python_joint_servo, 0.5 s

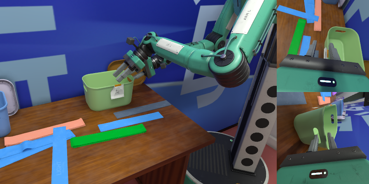R joints 13 -6 -46 73 -5 -19 100, 580 202 127, 69 62 -37, 27 25 93, 29. L joints 21 44 -45 106 -2 -80 -95, 598 366 189, 61 42 -68, 59 -81 4, 40. Torso joints 806. Camera 313 1194 593, 20 -86 -48, -97 -25 5
right.servo_j([0.231, -0.113, -0.794, 1.280, -0.080, -0.330, 1.750])
right.gripper.move(0.029)
left.servo_j([0.361, 0.772, -0.788, 1.851, -0.031, -1.393, -1.657])
left.gripper.move(0.040)
torso.move(0.806)

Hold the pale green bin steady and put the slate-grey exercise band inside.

right.servo_j([0.266, -0.150, -0.786, 1.193, -0.077, -0.296, 1.746])
left.servo_j([0.124, 0.977, -0.851, 2.158, -0.160, -1.329, -1.575])
left.gripper.move(0.073)
